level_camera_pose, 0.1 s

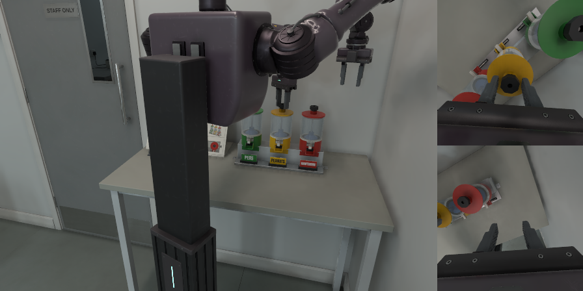R 482 232 1115, 0 100 -1, 81 0 -58, 45. L 267 352 1255, 0 100 -1, -45 1 89, 42. Base. Camera 1491, -1 39 92, 100 2 0
R621558529500600499581500442045 L567588564500600499455501589042 B500500500

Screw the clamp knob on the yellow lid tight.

L567588564500600499419500559042
